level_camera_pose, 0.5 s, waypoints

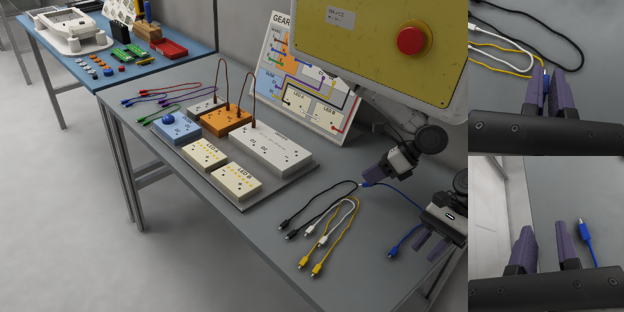R 403 656 495, -64 62 -46, -58 0 81, 26. L 351 650 729, -71 70 2, 42 41 81, 11. Base. Camera 714, -1 62 79, 100 1 0
R601664374436562454442500581026 L588662432429570502542541581011 B500500500

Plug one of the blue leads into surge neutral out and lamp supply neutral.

R593668383430547446439500579026 L588662432429570502542541581000
